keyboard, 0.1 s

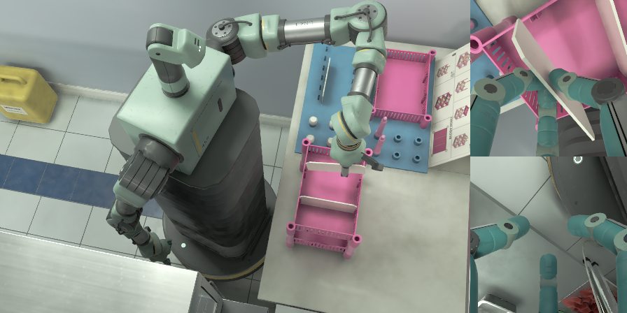R -452 1949 420, 1 100 8, 100 0 -1, 40, tips 0 -28 147, 24 14 147, -24 14 147. L 196 1267 509, 7 100 -2, -21 0 -98, 1, tips 0 9 147, 7 -6 145, -5 -5 146. Base. Camera 2428, -8 92 39, 100 8 0

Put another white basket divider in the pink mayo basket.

L> r1 e1 j1 x1
